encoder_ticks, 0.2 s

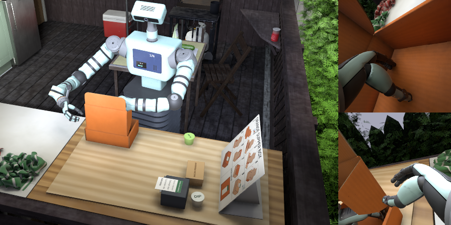R joints 42 37 -14 75 116 -65 38, 590 -154 157, -15 91 -38, 99 16 1, 35, tips 13 16 104, 17 64 105, 4 63 105. L joints 67 23 -66 83 60 -73 66, 529 -45 23, 1 0 -100, -86 50 -1, 70, tips 12 3 105, 17 -79 105, 3 -80 104. Torso joints 304. Base. Camera 1875 839 1263, -77 -30 -56, -38 92 4
2525,2468,1887,2907,3366,1308,2479,35,13,16,104,17,64,105,4,63,105,2807,2310,1302,2997,2732,1219,2797,70,12,3,105,17,-79,105,3,-80,104,304,0,0,2048

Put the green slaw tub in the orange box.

2510,2505,1914,2901,3420,1266,2466,33,13,16,105,17,63,106,4,63,105,2799,2307,1298,2987,2725,1231,2791,71,13,2,105,18,-81,105,3,-82,105,303,0,0,2048
